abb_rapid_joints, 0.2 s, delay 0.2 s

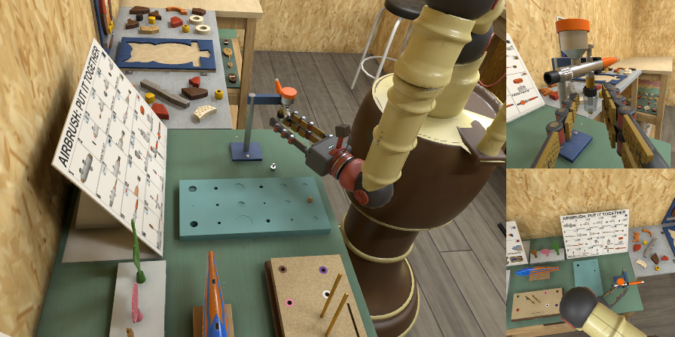R joints -50 34 42 107 -75 89 3, 431 64 122, 57 -82 0, -82 -57 -1, 34. Torso joints 257. Base. Camera 635 855 713, -13 -72 -68, -99 9 10
MoveAbsJ [-50.1,34.0,41.7,106.9,-74.8,89.1,3.4], vmax, fine, tool0;
g_MoveTo 34.2;
Set_torso [257.4];
Set_base [0.0,0.0,0.0];

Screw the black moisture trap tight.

MoveAbsJ [-36.6,46.9,29.9,84.7,-45.6,103.0,-12.1], vmax, fine, tool0;
